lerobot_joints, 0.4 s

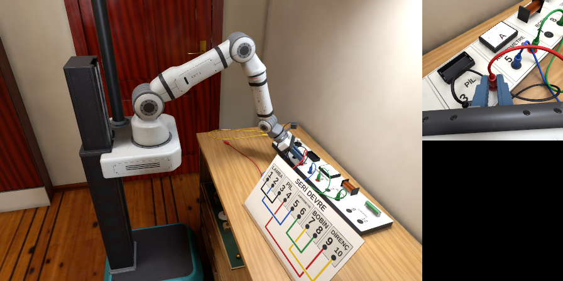R joints -3 57 104 50 -36 -19, 715 -62 67, 65 -41 -64, -53 -85 0, 12. Torso joints 574. Base. Camera 85 -1037 817, 18 83 -53, 98 -20 2
{"j1.pos": -3.3, "j2.pos": 57.2, "j3.pos": 103.9, "j4.pos": 49.6, "j5.pos": -35.9, "j6.pos": -19.0, "grip.pos": 11, "t1.pos": 573.6, "forward.pos": 0.0, "left.pos": 0.0, "turn_left.pos": 0.0}

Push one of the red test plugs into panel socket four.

{"j1.pos": -3.3, "j2.pos": 56.7, "j3.pos": 103.2, "j4.pos": 51.1, "j5.pos": -35.0, "j6.pos": -20.8, "grip.pos": 0, "t1.pos": 573.5, "forward.pos": 0.2, "left.pos": 0.0, "turn_left.pos": 0.0}
